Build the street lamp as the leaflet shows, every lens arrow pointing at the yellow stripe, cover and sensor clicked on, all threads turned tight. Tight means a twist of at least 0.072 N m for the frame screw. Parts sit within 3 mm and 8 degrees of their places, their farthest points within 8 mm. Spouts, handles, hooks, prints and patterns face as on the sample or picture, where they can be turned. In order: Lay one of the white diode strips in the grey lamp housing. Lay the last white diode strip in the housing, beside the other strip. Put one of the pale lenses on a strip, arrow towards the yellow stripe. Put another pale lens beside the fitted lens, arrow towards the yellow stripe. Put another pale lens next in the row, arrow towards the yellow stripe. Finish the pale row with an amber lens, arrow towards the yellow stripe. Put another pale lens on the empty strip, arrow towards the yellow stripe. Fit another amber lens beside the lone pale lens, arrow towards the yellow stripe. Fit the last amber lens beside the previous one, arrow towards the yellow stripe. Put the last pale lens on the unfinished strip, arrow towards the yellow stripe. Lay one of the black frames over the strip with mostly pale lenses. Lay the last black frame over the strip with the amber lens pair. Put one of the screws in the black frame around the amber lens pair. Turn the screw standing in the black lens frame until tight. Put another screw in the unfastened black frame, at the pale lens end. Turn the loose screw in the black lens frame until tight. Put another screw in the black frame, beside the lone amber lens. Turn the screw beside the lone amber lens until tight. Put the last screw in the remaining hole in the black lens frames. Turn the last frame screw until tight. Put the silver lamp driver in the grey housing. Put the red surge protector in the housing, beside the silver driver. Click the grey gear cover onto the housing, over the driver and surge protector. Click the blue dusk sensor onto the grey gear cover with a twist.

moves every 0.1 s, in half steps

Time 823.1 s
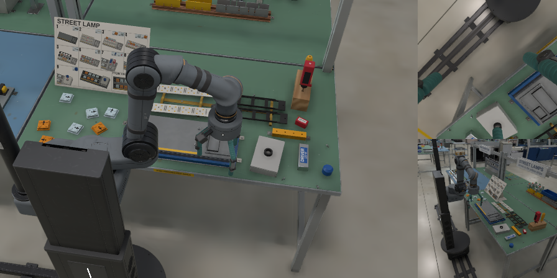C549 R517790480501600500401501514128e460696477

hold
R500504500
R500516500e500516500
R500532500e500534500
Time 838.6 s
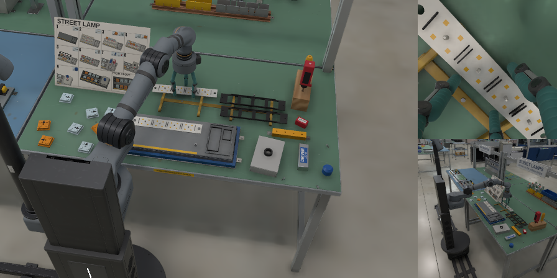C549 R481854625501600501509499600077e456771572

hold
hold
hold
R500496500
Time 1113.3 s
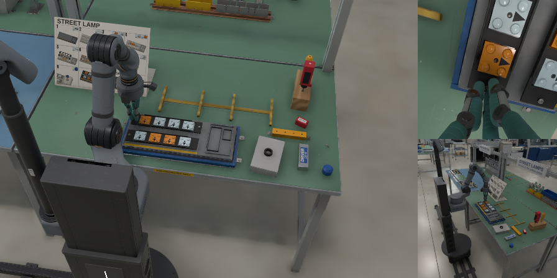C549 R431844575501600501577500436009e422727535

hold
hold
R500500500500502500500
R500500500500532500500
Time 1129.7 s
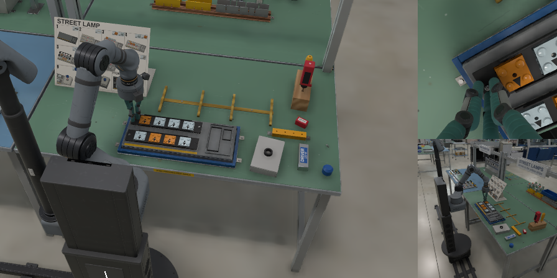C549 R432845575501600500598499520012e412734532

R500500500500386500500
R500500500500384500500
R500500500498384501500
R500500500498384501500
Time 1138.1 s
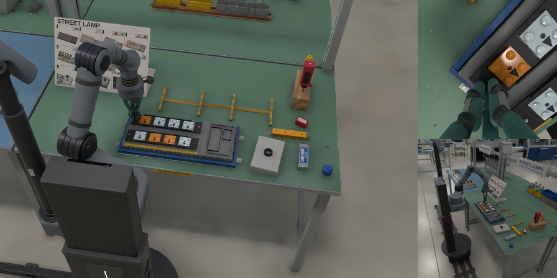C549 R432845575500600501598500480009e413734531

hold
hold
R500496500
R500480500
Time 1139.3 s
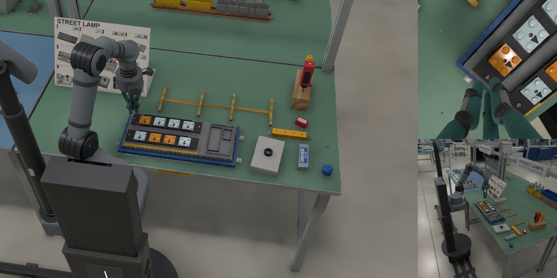C549 R432834575500600501598500480013e411730527

B500495500
B500486500
B500475500
B500466499
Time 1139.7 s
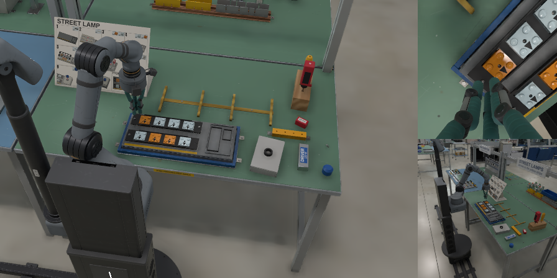C549 R437834574500600501598500480013e417730526

B500457499
B500450499
B500443499
B500438499
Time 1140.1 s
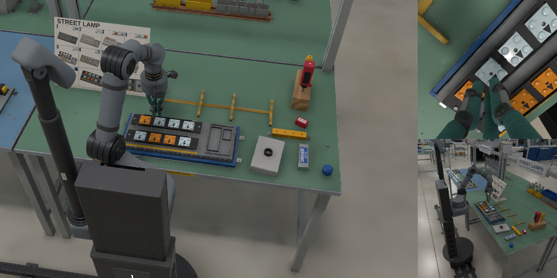C549 R458834571500600501598500479013e438730523

B500435499
B500433499
B500432499
B500433499
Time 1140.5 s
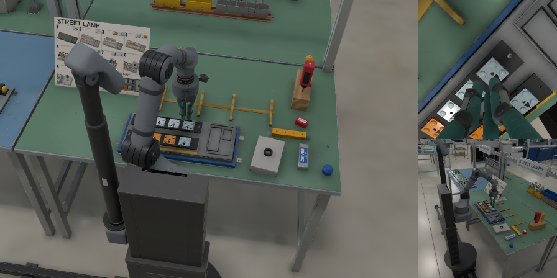C549 R488834567500600501598500479013e467730519

B500436499
B500440499
B500445499
B500452499
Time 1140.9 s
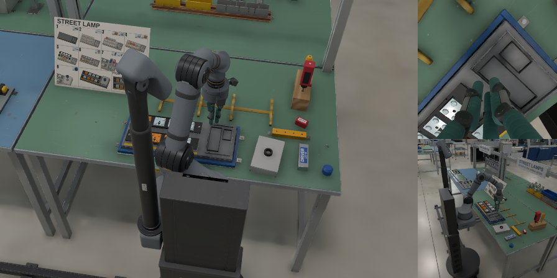C549 R515834563500600501598500479013e494730515

B500460499
B501469500
B501478500
B499488500
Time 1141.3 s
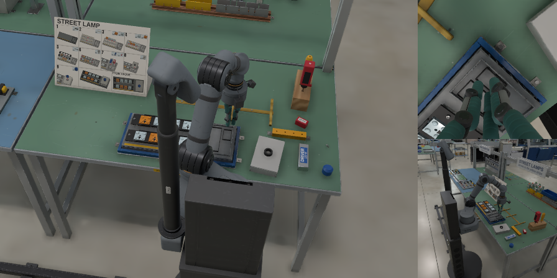C549 R529834561500600501598500478013e508730513

hold
R497498499499500498500
hold
hold
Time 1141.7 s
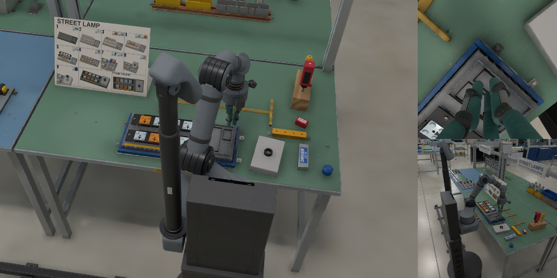C549 R530834561501600501598500479013e509730513

hold
hold
hold
R506480500500496500500
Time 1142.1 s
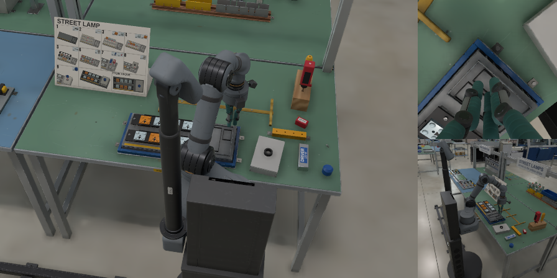C549 R530834561501600501598500479013e509731513

R516462499500488500517
R549468497500466500500
R584488495500444500500
R603498495499432503500
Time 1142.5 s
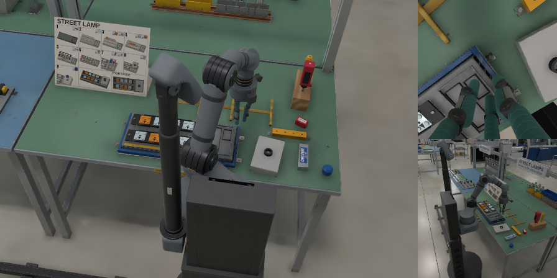C549 R540828560501600501600499503028e513729512

R605500495498428501500
R603500493500428500500
R603500493500428500500
R603500493500428500500
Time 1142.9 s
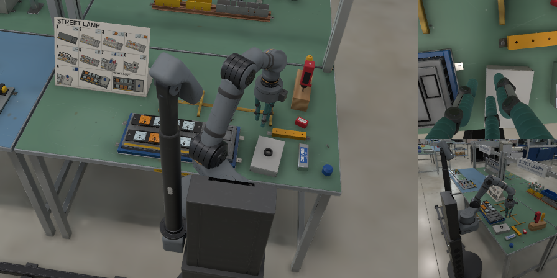C549 R563828559500600500584500554030e528730517

R603500495500428500500
R603500495502428499500
R603500495502428499500
R603500493502430499500
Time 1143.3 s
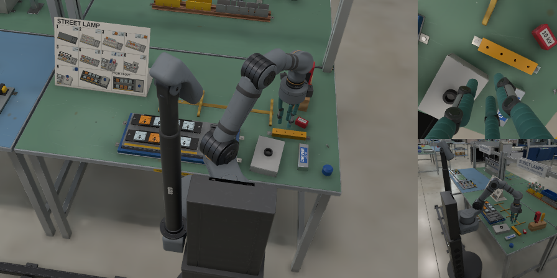C549 R586828557500600500545500589030e544733520

R603500493500430500500
R605500493500428500500
R605500495502428499500
R603502495502428499500
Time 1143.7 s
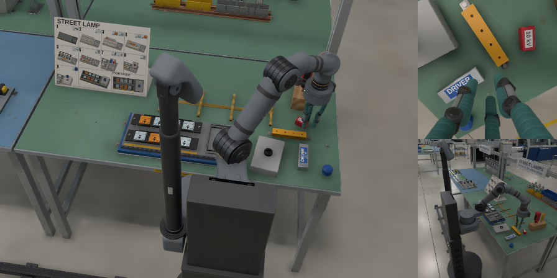C549 R608828556500600499493501600030e562738522

R601506494502430499500
R586520494502442499500
R566538496500456500500
R538552501500472500500
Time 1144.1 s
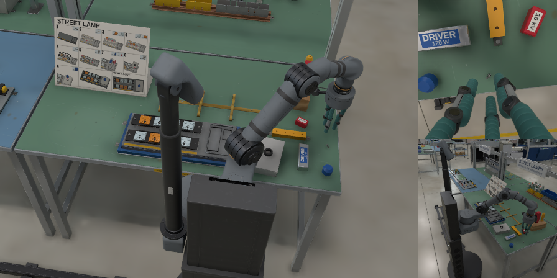C549 R627832554500600499451501587030e579744523

R517562501502486499500
R504564501
R502564499501498497500
R498558501e502528512
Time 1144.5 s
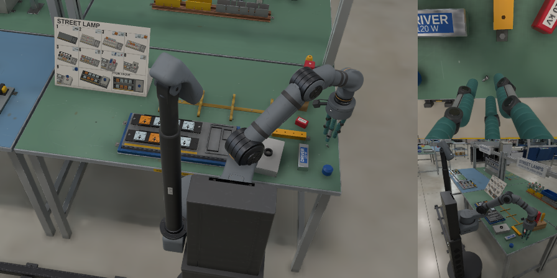C549 R629846555500600500445500584030e583750525

R498548501
R498526501
hold
R502500499
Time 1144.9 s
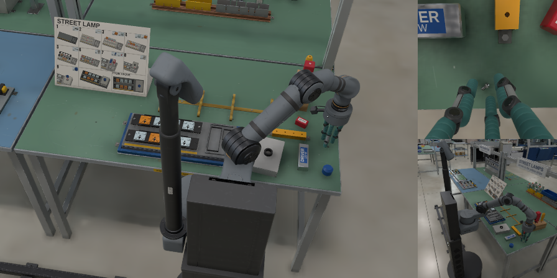C549 R629853555500600500446500584030e584754527

hold
R501500502500500500491
R499502504500496500500
R499504504500492500500
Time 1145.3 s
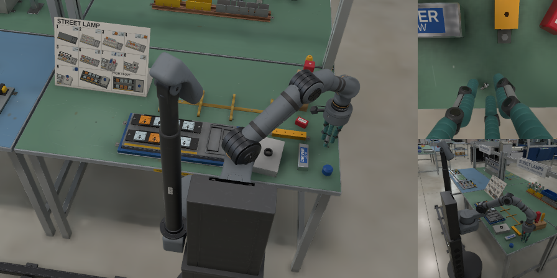C549 R629853555500600500445500583026e584754527

R499508504500492500500
R501510504
R501510502500498500500
R500510500
